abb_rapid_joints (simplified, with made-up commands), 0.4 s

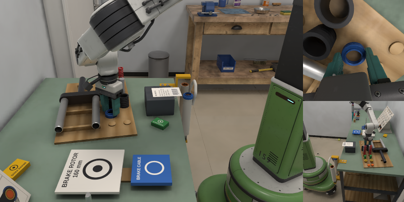R joints -11 68 120 91 -65 -63 57, 626 -250 35, 0 0 -100, -51 86 0, 45. Torso joints 597. Base. Camera 840 590 558, -36 -79 -49, -91 42 0
MoveAbsJ [-11.4,68.4,120.1,91.5,-64.7,-62.7,56.9], v10, fine, tool0;
g_MoveTo 44.8;
Set_torso [596.9];
Set_base [0.0,0.0,0.0];

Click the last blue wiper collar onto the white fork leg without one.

MoveAbsJ [-11.4,68.3,120.1,91.4,-64.7,-62.7,57.0], v10, fine, tool0;
g_MoveTo 23.8;
